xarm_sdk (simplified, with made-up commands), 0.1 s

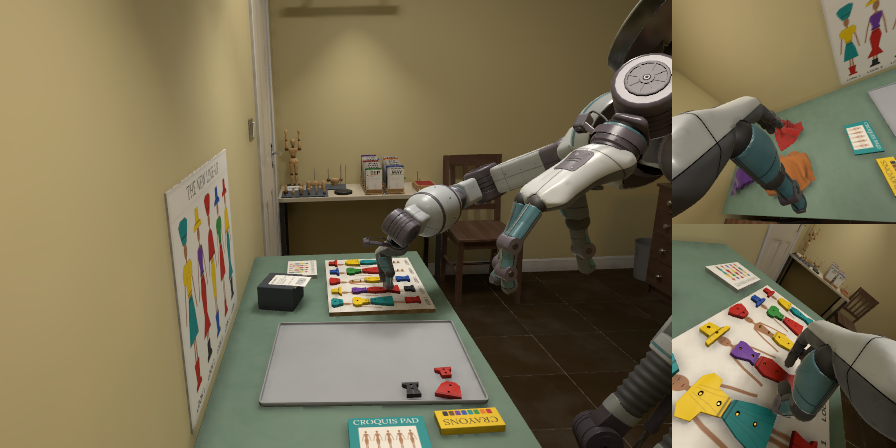R 622 -424 39, -1 -3 -100, 8 -100 3, 15, tips 24 33 133, 26 83 135, 9 54 91. L 499 416 402, 2 1 -100, -94 -35 -3, 119, tips 22 14 152, 30 -130 154, 6 -130 154. Base. Camera 783 1053 645, -1 -96 -26, -100 1 -2
right.set_servo_cartesian([622.3, -423.7, 39.5, 178.5, 0.5, 4.7])
right.set_gripper_position(108)
right.move_thumb(23.9, 33.1, 132.6)
right.move_index(25.7, 82.9, 135.0)
right.move_middle(8.7, 54.2, 91.4)
left.set_servo_cartesian([498.6, 416.0, 402.5, -178.5, 0.1, -69.6])
left.set_gripper_position(850)
left.move_thumb(21.6, 13.6, 151.9)
left.move_index(29.9, -129.7, 153.6)
left.move_middle(5.8, -130.2, 154.5)
base.move(0.0, 0.0, 0.0)

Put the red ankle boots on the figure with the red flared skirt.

right.set_servo_cartesian([617.7, -401.8, 50.5, 178.5, 0.5, 17.7])
right.set_gripper_position(101)
right.move_thumb(23.9, 34.1, 132.6)
right.move_index(25.7, 80.9, 133.9)
right.move_middle(8.7, 54.0, 92.7)
left.set_servo_cartesian([498.4, 416.1, 402.5, -178.5, 0.1, -69.6])
base.move(-0.1, 0.0, 0.0)
